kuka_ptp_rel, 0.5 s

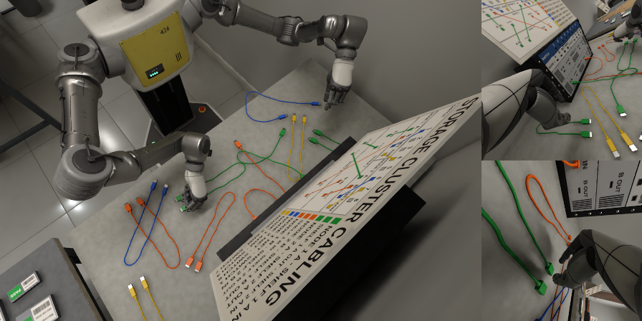R joints 94 45 -120 130 50 -103 104, 548 -246 38, -9 -70 -71, 99 -13 0, 14, tips 15 29 134, 16 72 136, 7 47 80, -11 44 71. L joints 30 53 6 112 84 -85 -11, 622 350 192, 13 -22 -97, -66 71 -25, 14, tips 15 -29 134, 16 -73 135, 7 -47 80, -11 -44 71. Torso joints 597. Base. Camera 830 -220 941, -29 24 -93, 65 76 -1

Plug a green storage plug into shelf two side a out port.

R: PTP_REL {A1 -2.44, A2 -0.83, A3 -1.01, A4 -1.90, A5 -1.96, A6 0.68, A7 0.32}
R: GRIP(14.4)
L: PTP_REL {A1 0.07, A2 -0.03, A3 -0.08, A4 -0.11, A5 -0.03, A6 0.00, A7 -0.04}
L: GRIP(14.6)
